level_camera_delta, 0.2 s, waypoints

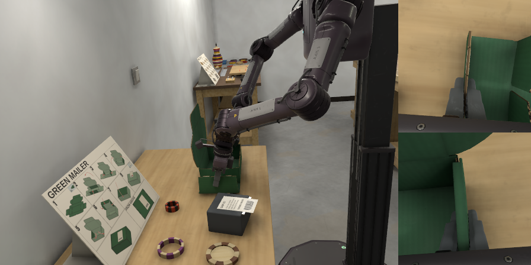R 33 615 1407, -51 86 8, 15 0 99, 9. L 2 584 1089, -25 97 6, 15 -2 99, 2. Base. Camera 639, -4 33 94, 99 11 0

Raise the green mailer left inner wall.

R503513504501500501491 L500486507494499501499 B500500500
